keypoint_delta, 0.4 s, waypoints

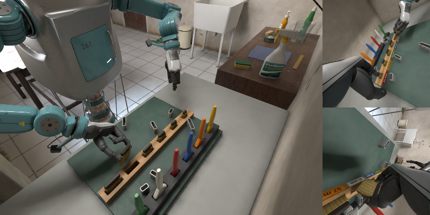R -132 461 312, 69 57 -44, 34 28 90, 30, tips 16 15 124, 15 75 125, 7 45 63. L 36 404 599, 0 100 0, -26 0 97, 26, tips 15 -18 124, 15 -75 125, 6 -44 74. Base. Camera 562, -2 67 75, 100 3 0

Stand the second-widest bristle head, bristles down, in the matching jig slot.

R510506497501490497505470466t501517497i502484497m500500500 Lt500500500m500500500
